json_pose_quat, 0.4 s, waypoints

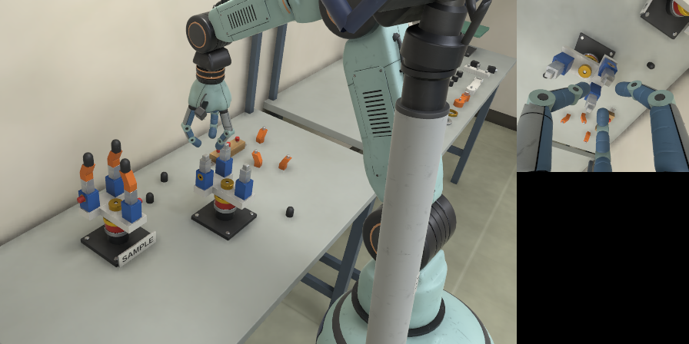R 452 -61 1033, -2 -4 -100, 100 -4 -2, 39, tips 0 -27 146, 23 14 146, -24 14 147. Base. Camera -135 681 1609, 43 -70 -57, -81 -58 11
{"arm": {"position": [0.452, -0.061, 1.033], "rotation": [0.007, 0.721, 0.693, -0.020], "gripper": 0.039, "thumb": [0.000, -0.027, 0.146], "index": [0.023, 0.014, 0.146], "middle": [-0.024, 0.014, 0.147]}, "base": [0.000, 0.000, 0.000]}

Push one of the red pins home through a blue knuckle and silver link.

{"arm": {"position": [0.452, -0.062, 1.033], "rotation": [0.005, 0.721, 0.693, -0.020], "gripper": 0.038}, "base": [0.001, -0.046, 0.000]}
